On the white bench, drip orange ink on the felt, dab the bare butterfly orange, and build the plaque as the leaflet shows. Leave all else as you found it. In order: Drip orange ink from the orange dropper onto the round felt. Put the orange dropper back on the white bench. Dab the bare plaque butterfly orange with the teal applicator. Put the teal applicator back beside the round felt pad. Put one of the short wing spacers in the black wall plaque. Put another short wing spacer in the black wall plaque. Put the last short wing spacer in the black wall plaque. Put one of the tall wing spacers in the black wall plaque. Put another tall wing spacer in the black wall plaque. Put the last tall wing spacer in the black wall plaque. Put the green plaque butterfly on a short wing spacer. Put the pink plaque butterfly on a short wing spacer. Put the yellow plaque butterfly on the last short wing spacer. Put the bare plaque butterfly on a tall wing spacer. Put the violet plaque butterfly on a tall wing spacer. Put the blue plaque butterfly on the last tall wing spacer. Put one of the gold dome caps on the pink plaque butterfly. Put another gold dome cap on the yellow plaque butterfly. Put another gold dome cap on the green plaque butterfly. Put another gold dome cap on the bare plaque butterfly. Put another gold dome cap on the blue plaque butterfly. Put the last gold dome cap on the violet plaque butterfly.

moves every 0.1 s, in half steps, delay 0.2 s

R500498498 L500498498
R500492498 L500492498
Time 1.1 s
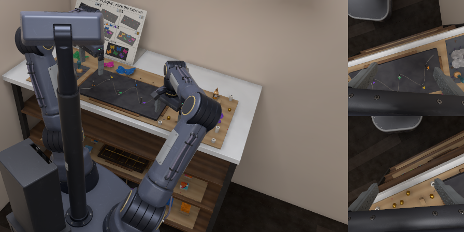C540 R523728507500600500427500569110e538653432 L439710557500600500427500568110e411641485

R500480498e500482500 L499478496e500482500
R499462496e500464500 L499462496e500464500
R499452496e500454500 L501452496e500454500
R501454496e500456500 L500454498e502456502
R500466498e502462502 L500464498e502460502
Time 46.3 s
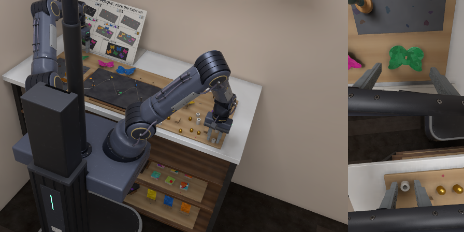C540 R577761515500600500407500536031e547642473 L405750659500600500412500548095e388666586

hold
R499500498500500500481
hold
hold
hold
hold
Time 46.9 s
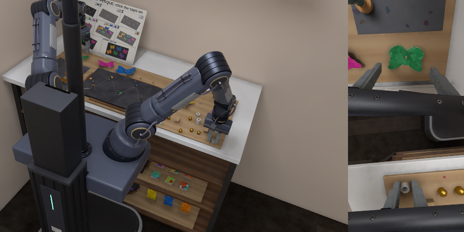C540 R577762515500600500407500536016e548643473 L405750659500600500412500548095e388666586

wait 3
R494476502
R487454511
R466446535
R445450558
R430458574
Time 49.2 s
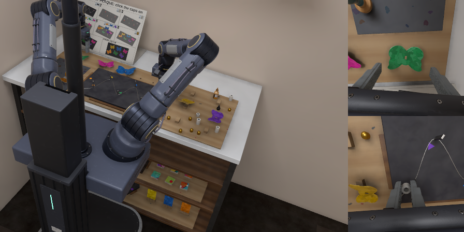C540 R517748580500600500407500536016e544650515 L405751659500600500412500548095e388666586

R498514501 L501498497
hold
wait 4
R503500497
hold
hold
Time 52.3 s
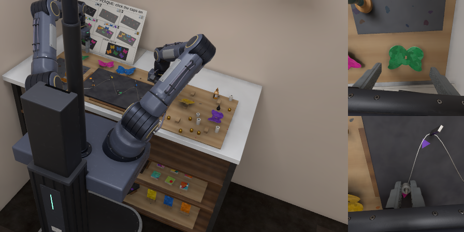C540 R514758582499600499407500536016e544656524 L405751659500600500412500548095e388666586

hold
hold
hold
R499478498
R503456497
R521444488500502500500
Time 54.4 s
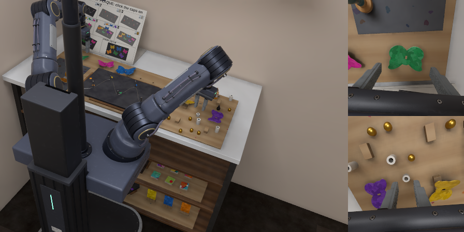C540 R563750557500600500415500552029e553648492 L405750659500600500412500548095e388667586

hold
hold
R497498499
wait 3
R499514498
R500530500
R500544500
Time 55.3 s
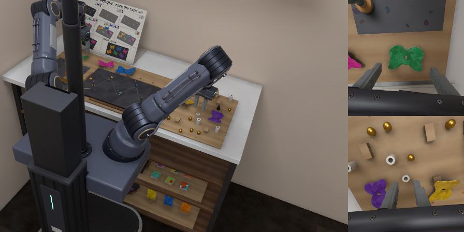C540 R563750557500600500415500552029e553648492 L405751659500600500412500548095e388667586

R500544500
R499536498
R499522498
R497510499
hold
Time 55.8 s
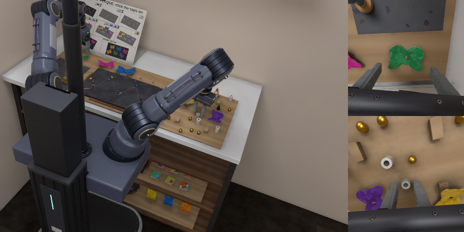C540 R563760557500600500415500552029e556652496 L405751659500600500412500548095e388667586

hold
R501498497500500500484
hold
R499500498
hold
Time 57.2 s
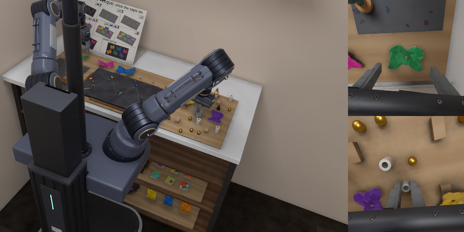C540 R563761557500600499415500552017e556653497 L405751659500600500412500548095e388667586

R452438521
R426450531
R409462542e482490526
R400474547e487498537
R400482545e486502546
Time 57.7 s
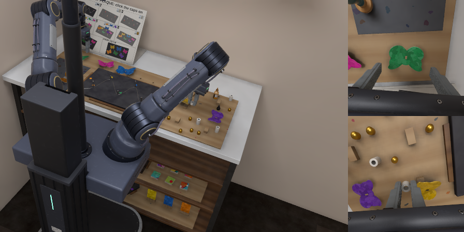C540 R551747562500600500415500552017e550647495 L405750659500600500412500548095e388667586

R400488545e482504552
R398490546e479508557
R396492547e477512563
R398494548e474514566
R400496547e468516568
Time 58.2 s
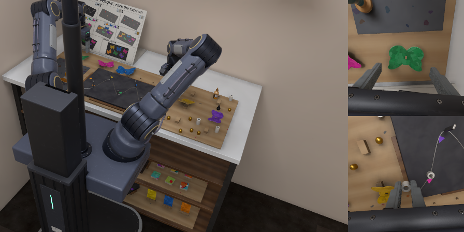C540 R525743575500600499415500552017e545647507 L405751659500600500412500548095e388666586

R400498545e463518570
R400500545
R398502546
R397504549
R398504548
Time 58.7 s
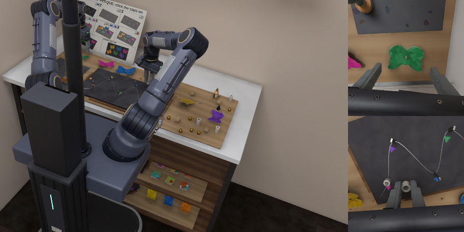C540 R498743587500600499415500552017e536651525 L405751659500600500412500548095e388666586

R401506545e441532564
R398506546e436538561
R400510545
R402512547
R415514540
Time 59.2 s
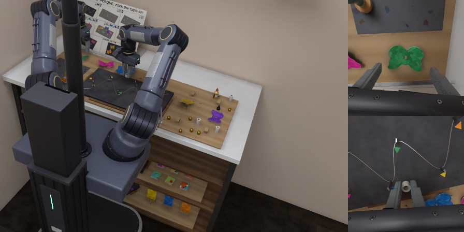C540 R471745600500600499415500552017e520658542 L405751659500600500412500548095e388666586

R431518531
R460522518
R483522507
R499512498
R501504497
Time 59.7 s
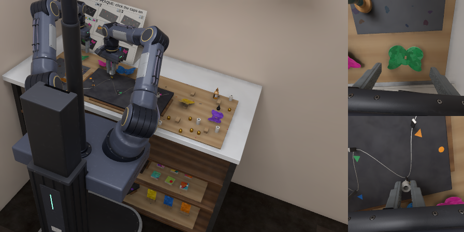C540 R453750608500600499415500552017e502667552 L404751659500600500412500548095e388666586

hold
hold
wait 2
R503498497
R505498496
hold
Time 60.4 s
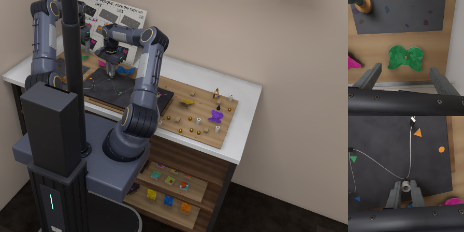C540 R453751608500600500415500552017e502668552 L405751659500600500412500548095e388666586

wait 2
R499500496
R499502496
R499504496
R500504496
R500504496
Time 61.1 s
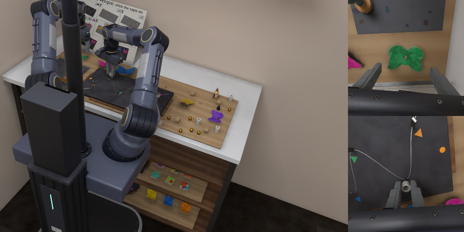C540 R453752608500600500415500552017e502668552 L405751659500600500412500548095e388666586

R501504497
R501504497
R501504497
R501506497
R501506497
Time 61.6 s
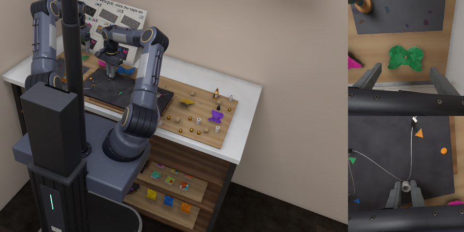C540 R453753608500600500415500552017e502668552 L405751659500600500412500548095e388666586

R501508497
R501508497
R501508497
R501506497
R501508497e505512507
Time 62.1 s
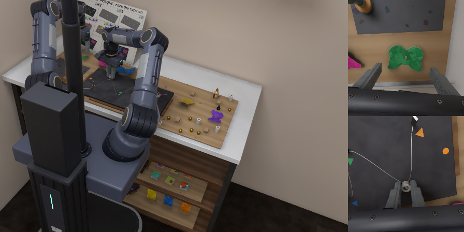C540 R453755608500600500415500552017e502669553 L405751659500600500412500548095e388666586

R501508497
R500506496500500500513
R501502497
R499500498
hold
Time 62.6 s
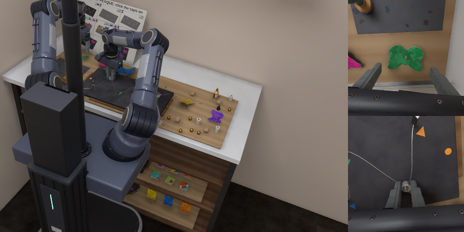C540 R453758608500600500415500552017e503671554 L405751659500600500412500548095e388666586

hold
hold
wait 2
R503474497
R506452493500498500500
R520440475500494500500
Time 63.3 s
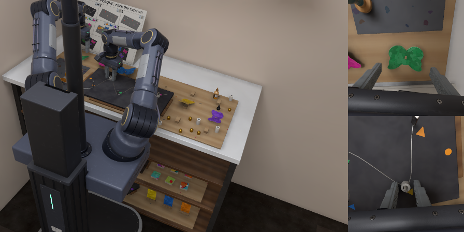C540 R453758608500600500415500552030e502671554 L405751659500600500412500548095e388666586

R541442450500486500500
R561454429500478500500
R570470419500472500500e577454444
R577480412500470500500e583460438
R577486412498470501500
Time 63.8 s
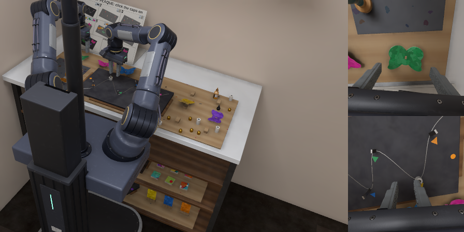C540 R460745599500600500410500544030e511660546 L405751659500600500412500548095e388666586

R577492410498468501500
R577496410500468500500
R577500410500468500500
R576502413500468500500
R579506411497468499500e548478413
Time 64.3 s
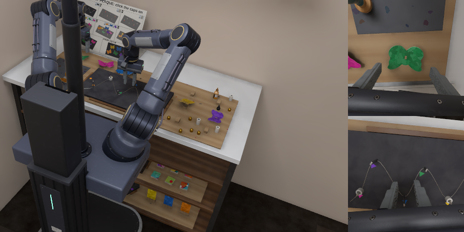C540 R481742577500600500401500517030e531649527 L405751659500600500412500548095e388666586

R577508410497468499500e541480411
R576510413500470500500e528480407
R576512413500470500500e516478404
R576518413499468498500
R570522419499472498500
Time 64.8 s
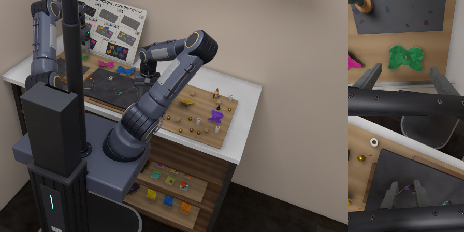C540 R501744555500600500401500488030e542642503 L405751659500600500412500548095e388666586

R555524436500480500500
R535524457
R517516478
R505504492
hold
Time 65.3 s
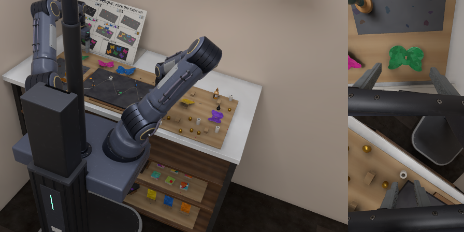C540 R517750537500600501405500468030e541638484 L405750659500600500412500548095e388667586

hold
hold
R500500500500498500500
R500508500
R503522501
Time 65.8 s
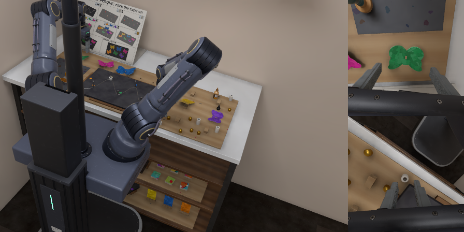C540 R517750536500600500405500468030e541638484 L405751659500600500412500548095e388667586

R503534501
R503542501
R502540499
R499530498
R499516498
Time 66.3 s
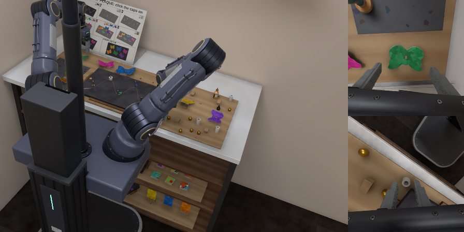C540 R518758537500600500405500468030e545641490 L405751659500600500412500548095e388667586

R499506498
hold
hold
R501500497500500500483
hold
hold
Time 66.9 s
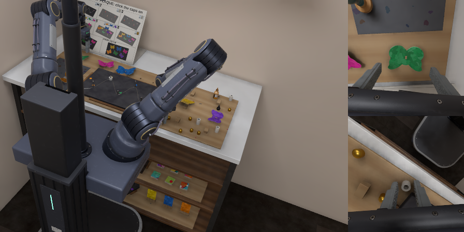C540 R518761537500600500405500468030e548644494 L405751659500600500412500548095e388667586

hold
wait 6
R498500501
hold
hold
hold
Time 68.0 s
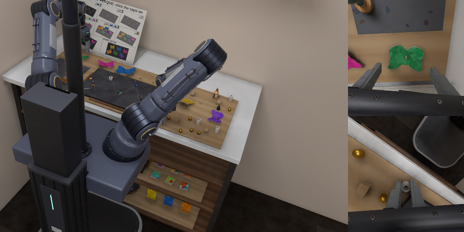C540 R518762537500600500405500468016e548644494 L405751659500600500412500548095e388667586

R497476499
R490452506e485482472
R464438525
R442442544
R425454561
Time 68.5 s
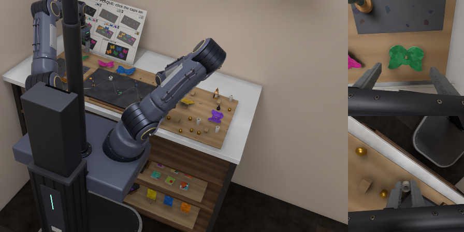C540 R518759537500600500405500468016e546642491 L405751659500600500412500548095e388666586

R415468567
R409482570
R411488569e481530602
R412494571e473534601
R413500568e460534597
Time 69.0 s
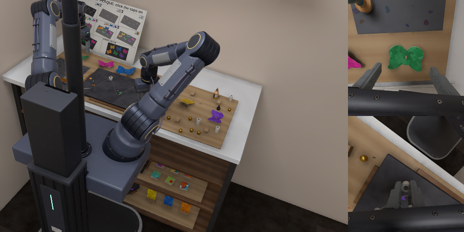C540 R498746553500600500405500468016e542643506 L405751659500600500412500548095e388666586

R410504571e449536595
R413506568e444536588
R421510561e444536576
R436514551e450532560
R462520530e470526539
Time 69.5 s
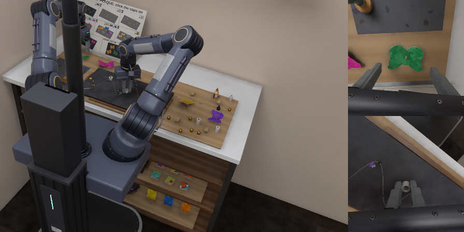C540 R474747572500600500405500468016e531652531 L405751659500600500412500548095e388666586

R487520510
R500514500
hold
hold
hold
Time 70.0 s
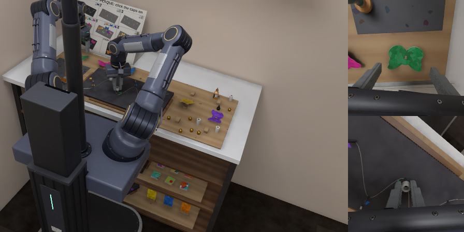C540 R465751579500600500405500468016e523658540 L405751659500600500412500548095e388666586

hold
hold
R503498497
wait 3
R500500496
R502506495
R502508495
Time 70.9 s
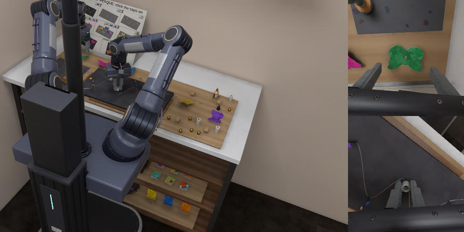C540 R465751579500600500405500468016e524658540 L405751659500600500412500548095e388666586

R500508496
R501504497
R501504497
R501506497
R499508498
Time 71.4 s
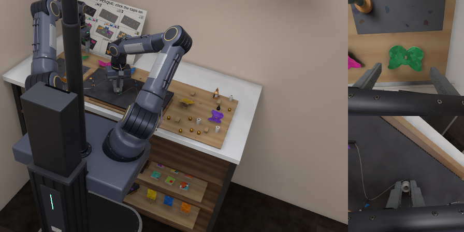C540 R465753579500600500405500468016e523658540 L405751659500600500412500548095e388666586

R499508498
R499508498
R500508496
R500508496
R499508496
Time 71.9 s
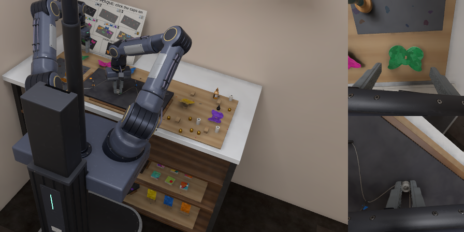C540 R465755579500600500405500468016e523659541 L405751659500600500412500548095e388666586

R499508498
R499506498500500500513
R499496498
hold
hold
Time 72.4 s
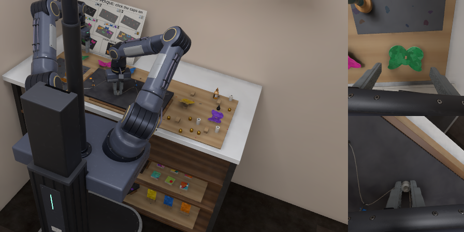C540 R465757579500600500405500468017e523660542 L405751659500600500412500548095e388666586

hold
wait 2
R510478494
R525458488500502500500
R555452476500510500500
R583460466500518500500
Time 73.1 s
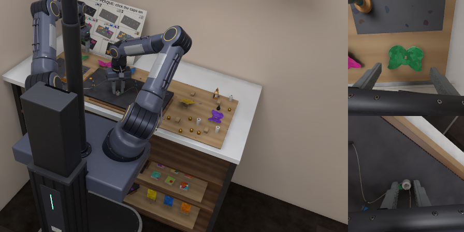C540 R466754578500600500405500468029e523659541 L405751659500600500412500548095e388666586

R600468459500522500500
R606476457500522500500e558472417
R607482456500524500500
R611488455498524501500
R609490455497524499500
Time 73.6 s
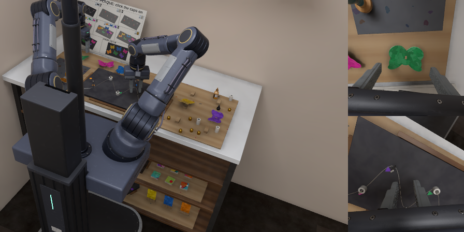C540 R489745570500600501401500484029e536649523 L405751659500600500412500548095e388666586

R609492455499524498500
R607494456500524500500
R607496456500524500500e512486427
R609500455499524498500e509490434
R609502455499524498500
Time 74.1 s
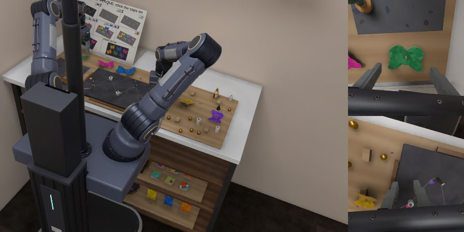C540 R518743559499600500400499506029e543642500 L405751659500600500412500548095e388667586

R607502456500524500500
R607504456500524500500
R607510456500522500500
R601514461499520498500
R579518467499516498500
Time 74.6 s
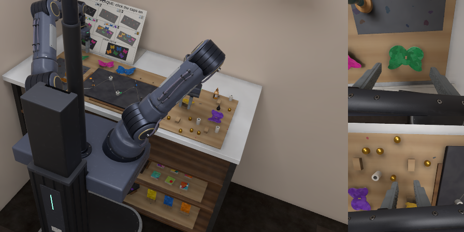C540 R546744548499600500404499528029e544640485 L405751659500600500412500548095e388667586

R551520478
R525514488
hold
hold
hold
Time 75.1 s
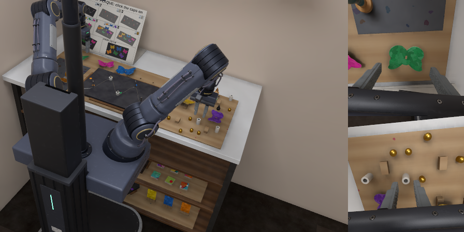C540 R562749542500600500407500536029e547642482 L405751659500600500412500548095e388667586

hold
hold
R497500499
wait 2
R499498498
hold
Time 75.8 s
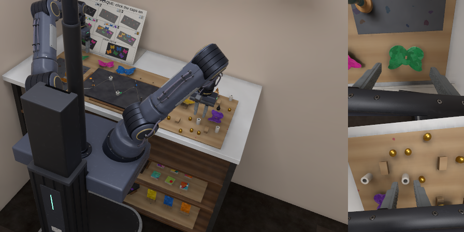C540 R561749542500600500407500536029e547642482 L405751659500600500412500548095e388667586

R499500498
R502514499
R503530501
R503540503e529524514
R503542501
R502534499
R499524498
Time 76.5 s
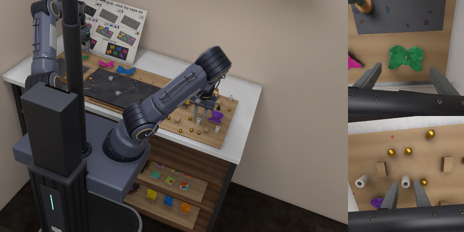C540 R562755543500600500407500536029e550644484 L405751659500600500412500548095e388667586

hold
R499502498
hold
R499498498500502500484
R499500498
hold
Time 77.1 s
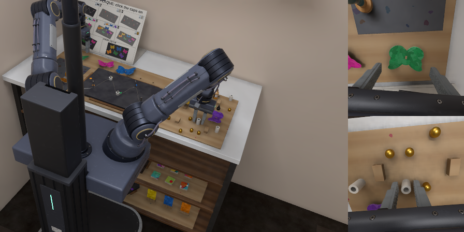C540 R562760543500600500407500536029e553647486 L405751659500600500412500548095e388666586

hold
hold
hold
hold
hold
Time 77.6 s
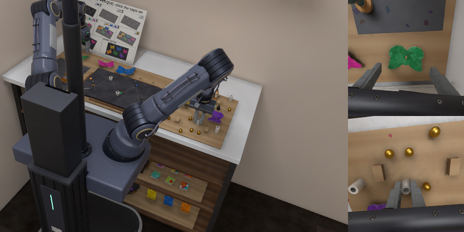C540 R562760543500600500407500537017e553647486 L405751659500600500412500548095e388666586

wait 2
R494478500
R484456504
R456446515
R426452524
R405458532
R400468535
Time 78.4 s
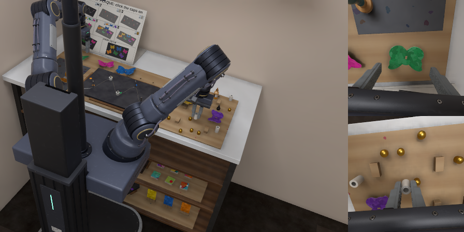C540 R556752545500600500407500537017e549644485 L405750659500600500412500548095e388666586

R398476535
R398482535e497502536
R394484537
R396486536
R394488537
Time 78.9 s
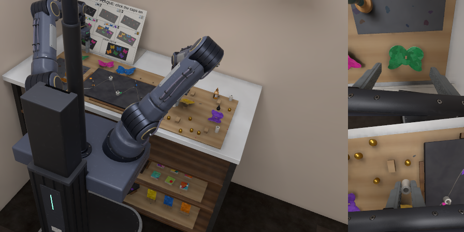C540 R530745554501600500407501537017e544640491 L405751659500600500412500548095e388666586

R396490536
R394492537
R398492535e479516573
R398494535e473520573
R394494537e463520576
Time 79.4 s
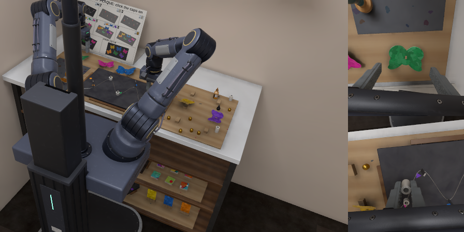C540 R502742564501600499407501537017e539642507 L405751659500600500412500548095e388666586

R396496536
R396496536
R394498537
R396498536
R396500536e432530563
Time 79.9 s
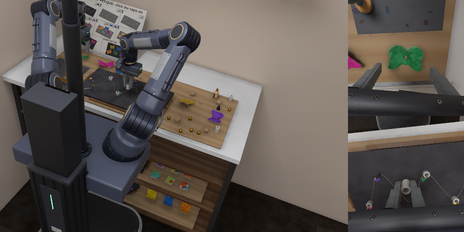C540 R475741574500600499407501537017e528647526 L405751659500600500412500548095e388666586

R398500535e433532558
R398502535e426532552
R402502534e421532546
R411506530e426534537
R428508524e439532530
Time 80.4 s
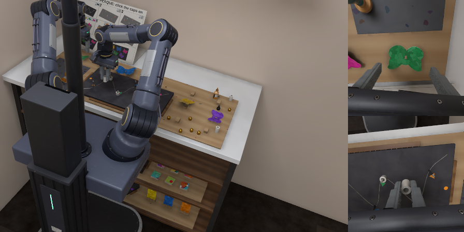C540 R447742584500600499407501537017e509654541 L405751659500600500412500548095e388666586

R460514513
R486516503
R499512498
hold
hold
